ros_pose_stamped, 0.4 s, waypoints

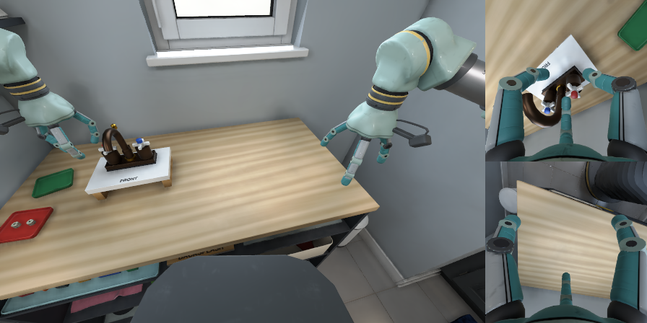R 439 -281 202, 0 0 -100, 0 100 0, 142, tips 0 -82 147, 71 41 147, -71 41 147. L 500 452 199, 1 -3 -100, -5 100 -3, 60, tips 0 38 147, 33 -19 146, -33 -19 147. Base. Camera 109 0 511, 72 -1 -69, -1 -100 0
right_pose: {position: {x: 0.4390, y: -0.2813, z: 0.2024}, orientation: {x: 0.000, y: -1.000, z: 0.000, w: 0.001}}
right_gripper: {position: 0.1421}
right_thumb: {thumb_x: 0.0000, thumb_y: -0.0818, thumb_z: 0.1467}
right_index: {index_x: 0.0707, index_y: 0.0408, index_z: 0.1467}
right_middle: {middle_x: -0.0707, middle_y: 0.0408, middle_z: 0.1467}
left_pose: {position: {x: 0.4998, y: 0.4525, z: 0.1994}, orientation: {x: -0.024, y: 1.000, z: -0.016, w: 0.006}}
left_gripper: {position: 0.0597}
left_thumb: {thumb_x: 0.0000, thumb_y: 0.0377, thumb_z: 0.1467}
left_index: {index_x: 0.0327, index_y: -0.0191, index_z: 0.1464}
left_middle: {middle_x: -0.0330, middle_y: -0.0187, middle_z: 0.1470}
base: {forward: 0.0000, left: 0.0000, turn_left: 0.000}

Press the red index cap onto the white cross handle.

right_pose: {position: {x: 0.4390, y: -0.2814, z: 0.2022}, orientation: {x: 0.000, y: -1.000, z: 0.000, w: 0.001}}
left_pose: {position: {x: 0.4007, y: 0.4658, z: 0.1937}, orientation: {x: -0.024, y: 1.000, z: -0.018, w: 0.003}}
left_gripper: {position: 0.0595}
left_thumb: {thumb_x: 0.0000, thumb_y: 0.0370, thumb_z: 0.1468}
left_index: {index_x: 0.0320, index_y: -0.0188, index_z: 0.1464}
left_middle: {middle_x: -0.0324, middle_y: -0.0187, middle_z: 0.1467}
